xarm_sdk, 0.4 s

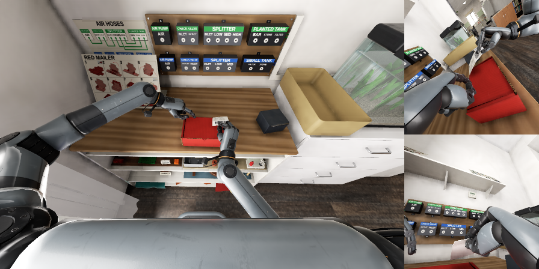R 512 -86 949, 93 21 -30, 37 -46 81, 0, tips 16 37 123, 24 48 124, 6 44 68, -13 42 60. L 580 102 911, 3 -17 -98, -22 96 -17, 0, tips 35 -78 95, 30 -111 120, 6 -40 65, -13 -38 60. Base. Head 0 55. Camera 122 0 1424, 57 0 -82, 0 -100 0
right.set_servo_cartesian([511.6, -86.0, 948.5, 110.5, -30.4, 92.2])
right.set_gripper_position(0)
right.move_thumb(16.2, 37.4, 123.4)
right.move_index(23.5, 47.8, 123.9)
right.move_middle(5.6, 44.1, 67.7)
right.move_ring(-13.4, 41.7, 60.1)
left.set_servo_cartesian([580.2, 101.6, 910.8, -170.0, -0.5, -167.0])
left.set_gripper_position(0)
left.move_thumb(35.2, -77.5, 94.6)
left.move_index(29.6, -110.5, 120.0)
left.move_middle(5.6, -40.3, 65.0)
left.move_ring(-13.0, -37.6, 59.6)
base.move(0.0, 0.0, 0.0)
head.move(-0.1, 55.0)

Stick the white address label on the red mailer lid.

right.set_servo_cartesian([507.1, -36.4, 922.7, 110.6, -30.3, 91.4])
right.move_thumb(19.2, 43.9, 121.2)
right.move_index(23.5, 46.1, 123.7)
right.move_middle(5.6, 44.1, 66.9)
right.move_ring(-13.4, 41.7, 59.7)
left.set_servo_cartesian([580.5, 101.5, 910.4, -170.0, -0.5, -167.0])
left.move_thumb(34.8, -77.0, 94.6)
left.move_index(29.5, -110.3, 120.1)
left.move_middle(5.6, -39.9, 65.4)
left.move_ring(-12.8, -37.6, 59.7)
